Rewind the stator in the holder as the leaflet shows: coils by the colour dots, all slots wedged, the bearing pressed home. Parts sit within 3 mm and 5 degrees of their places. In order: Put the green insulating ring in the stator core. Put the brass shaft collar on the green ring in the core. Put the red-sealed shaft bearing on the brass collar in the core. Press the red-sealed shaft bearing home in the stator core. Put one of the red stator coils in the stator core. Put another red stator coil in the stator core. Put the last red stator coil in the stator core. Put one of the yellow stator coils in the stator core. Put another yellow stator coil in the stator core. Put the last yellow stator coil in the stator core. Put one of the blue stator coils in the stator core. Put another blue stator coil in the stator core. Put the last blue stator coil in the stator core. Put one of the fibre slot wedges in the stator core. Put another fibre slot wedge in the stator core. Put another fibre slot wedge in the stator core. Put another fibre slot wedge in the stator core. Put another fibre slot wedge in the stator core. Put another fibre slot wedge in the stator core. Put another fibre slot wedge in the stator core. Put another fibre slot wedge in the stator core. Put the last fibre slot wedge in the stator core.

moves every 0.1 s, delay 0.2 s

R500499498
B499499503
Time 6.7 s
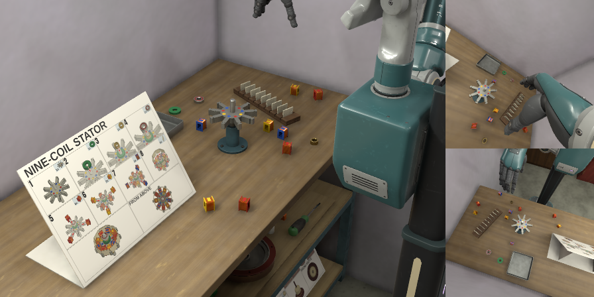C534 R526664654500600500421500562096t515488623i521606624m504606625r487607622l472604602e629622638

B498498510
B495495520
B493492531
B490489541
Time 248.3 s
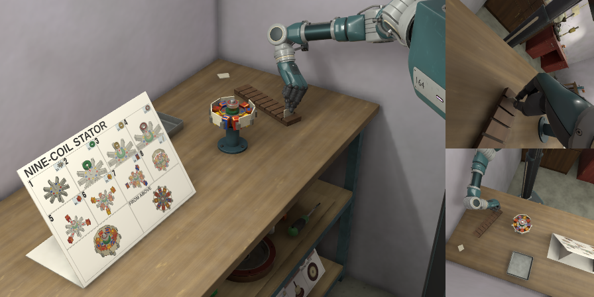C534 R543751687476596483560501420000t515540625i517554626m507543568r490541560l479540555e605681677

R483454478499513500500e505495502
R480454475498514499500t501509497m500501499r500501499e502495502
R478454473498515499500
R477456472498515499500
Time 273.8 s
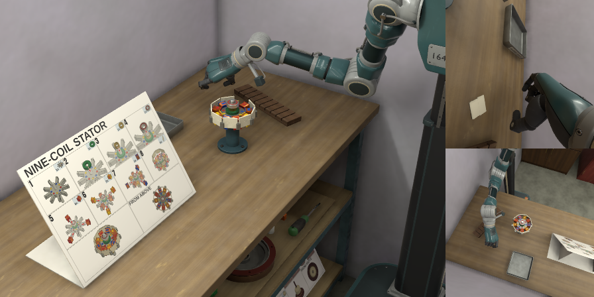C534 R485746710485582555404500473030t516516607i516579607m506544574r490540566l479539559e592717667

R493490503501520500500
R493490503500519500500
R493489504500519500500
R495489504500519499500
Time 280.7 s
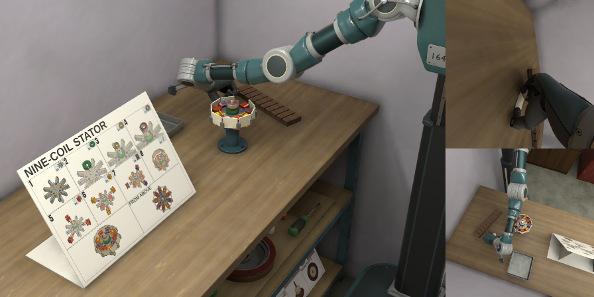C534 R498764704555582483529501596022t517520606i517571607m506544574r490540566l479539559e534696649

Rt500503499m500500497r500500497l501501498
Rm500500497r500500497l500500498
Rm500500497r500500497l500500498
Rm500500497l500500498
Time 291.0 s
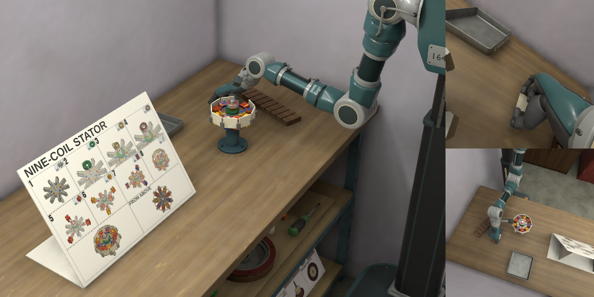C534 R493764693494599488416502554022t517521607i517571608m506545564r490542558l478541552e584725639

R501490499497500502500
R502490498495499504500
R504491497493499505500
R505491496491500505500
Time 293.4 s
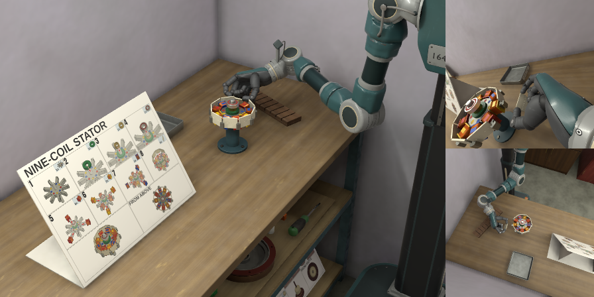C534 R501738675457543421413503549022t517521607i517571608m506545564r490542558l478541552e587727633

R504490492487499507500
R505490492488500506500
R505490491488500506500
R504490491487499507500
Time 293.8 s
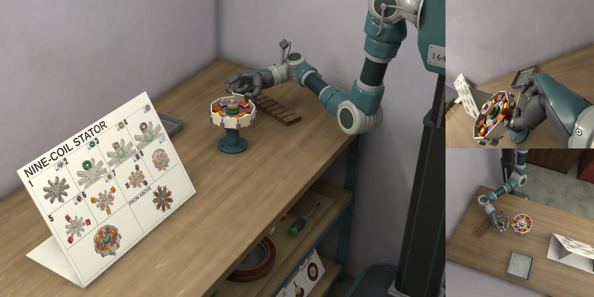C534 R502734672454523414412503547022t517521607i517571608m506545564r490542558l478541552e585727630

R504490491487499507500
R504490491487499506500
R504491490488499506500
R503496489490499505500
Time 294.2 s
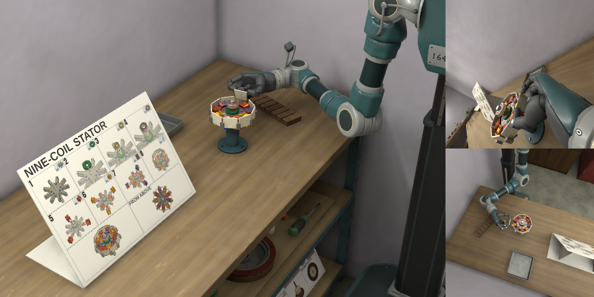C534 R504729668454503411411503546022t517521607i517571608m506545564r490542558l478541552e584727626

R502501488493499504500e494499489
R501502492496500502500
hold
hold
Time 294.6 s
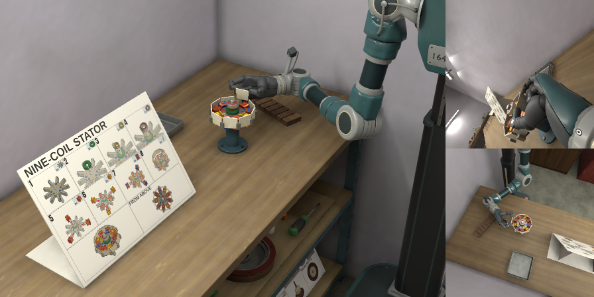C534 R505726664455487412411503545022t517521607i517571608m506545564r490542558l478541552e583726622

hold
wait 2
R500501499499500500500
R500502498498501501500
hold
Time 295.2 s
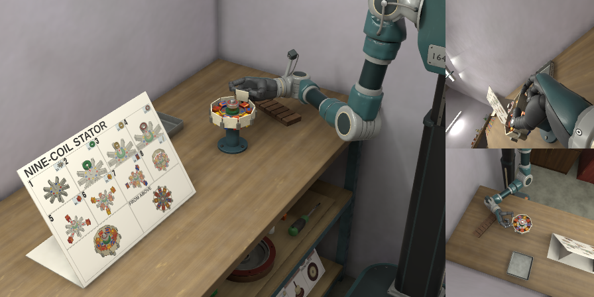C534 R505726663455485412411503545022t517521607i517571608m506545564r490542558l478541552e582726621

R501501498
R501501499
R501502499
R500502499
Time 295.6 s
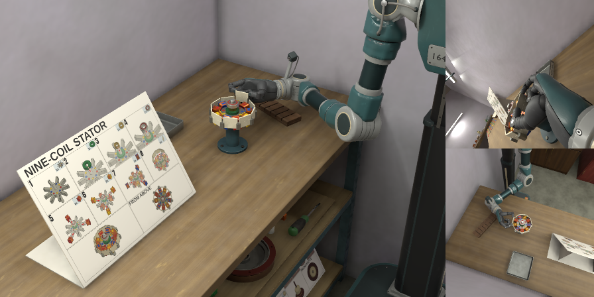C534 R505727663454483413411504546022t517521607i517571608m506545564r490542558l478541552e582726620

R500503499
R501505500
R501505500
R501505500
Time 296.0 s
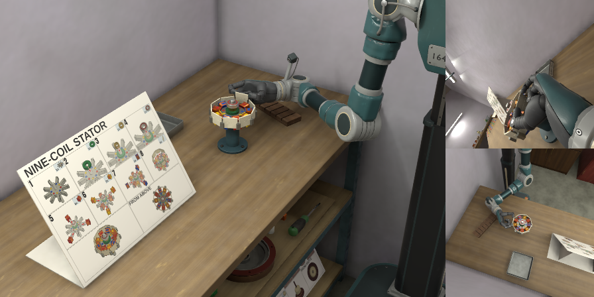C534 R504728662454483413411503546022t517521607i517571608m506545564r490542558l478541552e582726620

R501505499
R501505499
R501505499
R501499499
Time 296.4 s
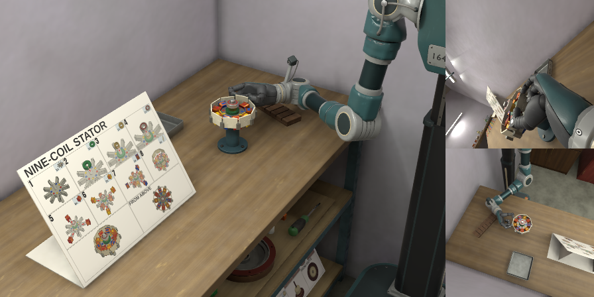C534 R505730663454483413411503546022t518521607i517571608m506545564r490542558l478541552e582726620

hold
hold
hold
hold
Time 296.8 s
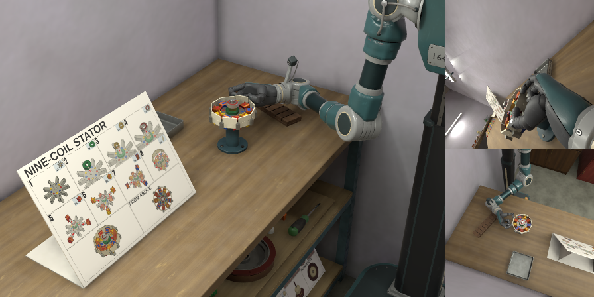C534 R505731662454483413411504546022t518521607i517571608m506545564r490542558l478541552e583726620

hold
R501500500500500501500t497502499i500497499m500499501l500500501
R501502500500501503500m500499502r500500501
R501504500501501504500m500499503r500500502l501499502
hold
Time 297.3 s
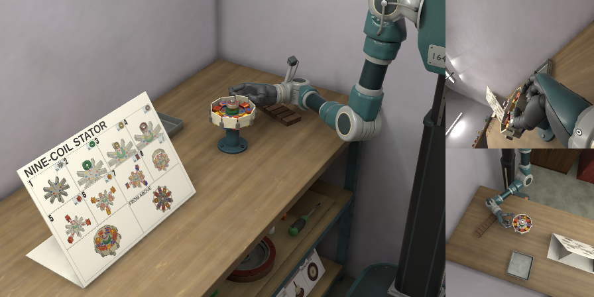C534 R505731662454483413411503546022t518521607i517571608m506545564r490542558l478541552e582726620

R501504499i501496498
R501500499t495504498i501495498
R501499499m500500499r500500499l500500499
hold
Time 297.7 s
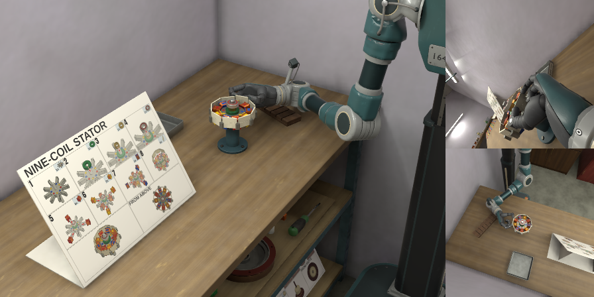C534 R505731663454482413412500547022t521521607i517571608m506544567r490542560l479540554e582726620

hold
hold
hold
R501500499m500501499
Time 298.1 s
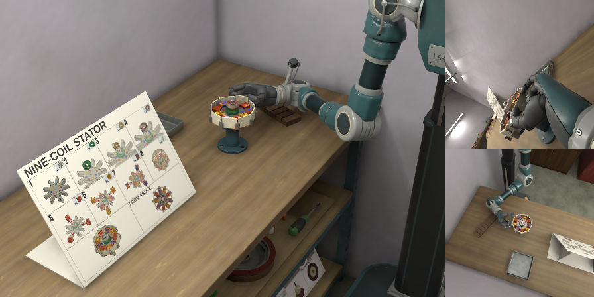C534 R505731663454482413412500547022t519521607i517571608m506544566r490541559l478540553e582726620

Rr500501499
hold
R501500500
Ri501495499
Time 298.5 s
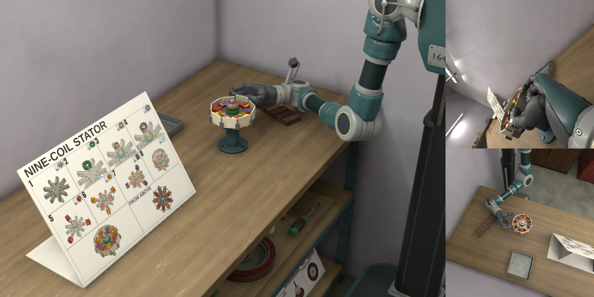C534 R505731662454482413412500547022t519521607i517571608m506544565r490542559l478540553e582726620

Rt498501500i500498500
R501501500t500499500i500501500
hold
Rt500498500i500502500
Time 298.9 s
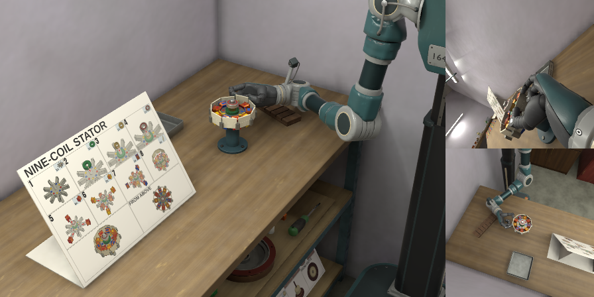C534 R505731663454482413412500547022t519521607i517571608m506545565r490542558l478540553e582726620

Rt498497500i500503500
Rt498495500i499505499r500500501
Rt495494501i499505500m500499504r500500502l500500502
Rm500500506
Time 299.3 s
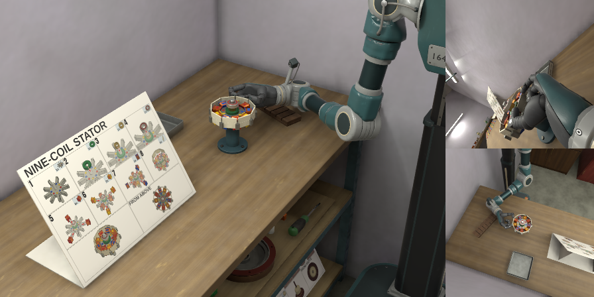C534 R505731663454482413412500547025t520519607i517573608m506545565r490542558l478540553e582726620

Rt495497500m500499507r500497504l501498503
Rt499501499r500498504l501498503
R501499500t500502499m500500503r500499505l501499503
R502499501r500500502
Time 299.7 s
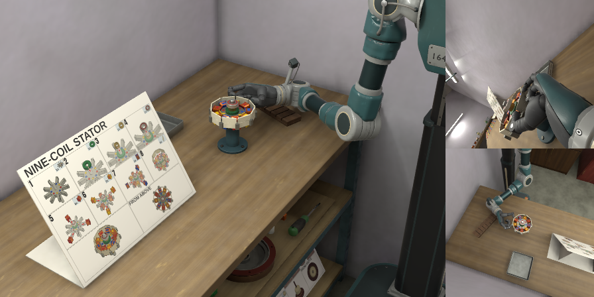C534 R505731663454482413412500547033t515513608i516578608m506544571r490541561l478540555e582726620

R503498503m500500501r500500502l500500501
R503497505l500500501
R504493506
R504489505
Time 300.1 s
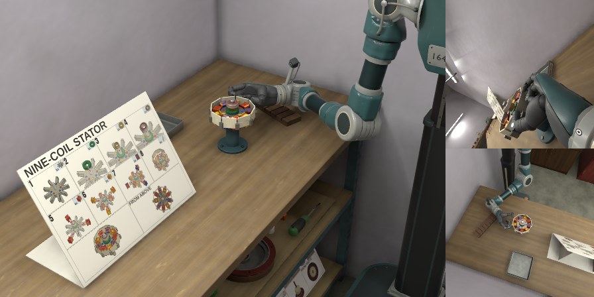C534 R505731663454482413412500547031t515515607i516578608m506544574r490540565l479539558e582726621

R503486503
R502486501
R501486499
R501487499
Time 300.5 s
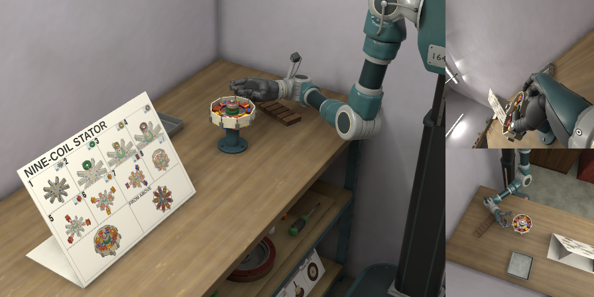C534 R506727666454482413412500547031t515515607i516578608m506543574r490540566l479539559e583726622

R501492499
hold
hold
R507491497t500498502i499502502
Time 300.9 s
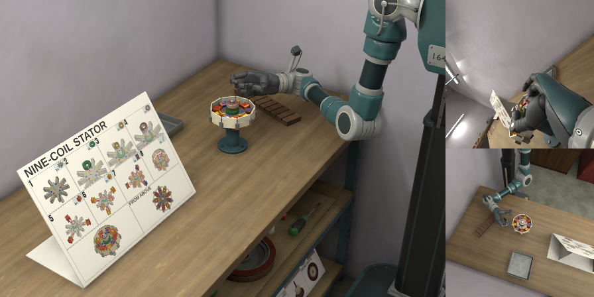C534 R506722666454482413412500547031t515515607i516578608m506543574r490540566l479539559e583726621

R515482494t500493510i499508511
R527478489t500490515i499510515e509500483
R535477485t501493512e501497475
R539478483t499497506i500503505e492495471
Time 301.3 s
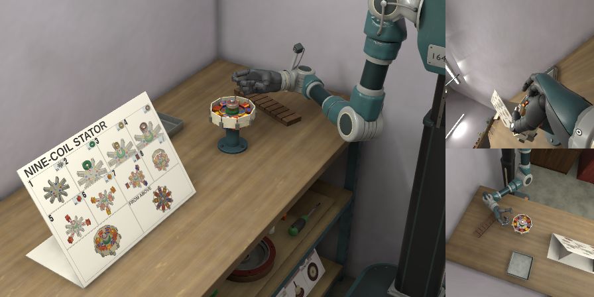C534 R509719665454482413412500547035t516512611i515582613m506543574r490540566l479539559e585727619

R537480484e487494474
R530485487t499499501e488495482
R522490491e494496489
R513495496
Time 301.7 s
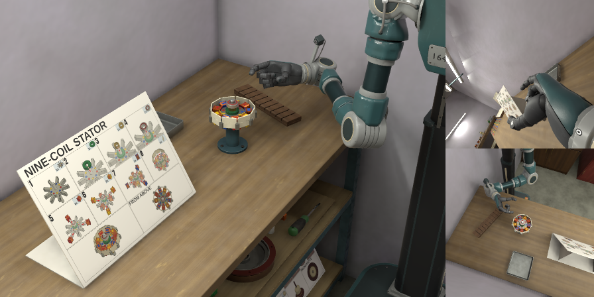C534 R524710658453482413412500547046t515505623i515590624m506543574r490540566l479539559e583725608

hold
R501499500
hold
hold
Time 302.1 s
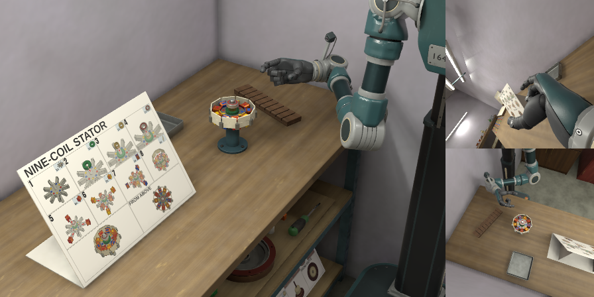C534 R530707656454482413412500547047t515504624i515590624m506543574r490540566l479539559e582724605

hold
hold
hold
hold
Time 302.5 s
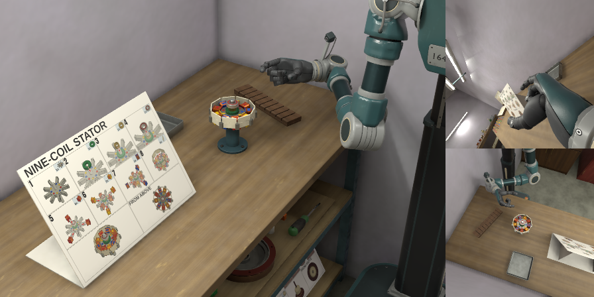C534 R529707656454482413412500547047t515504624i515590624m506543574r490540566l479539559e582724605

hold
hold
hold
hold
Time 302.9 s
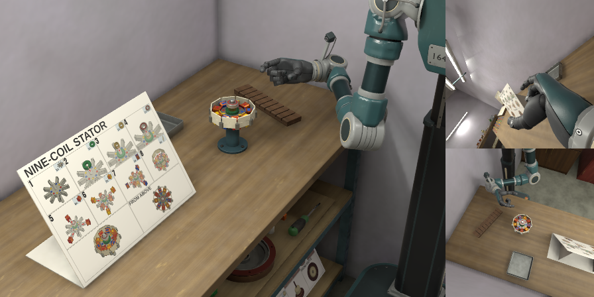C534 R529707656454482413412500547047t515504624i515590624m506543574r490540566l479539559e582724605

done
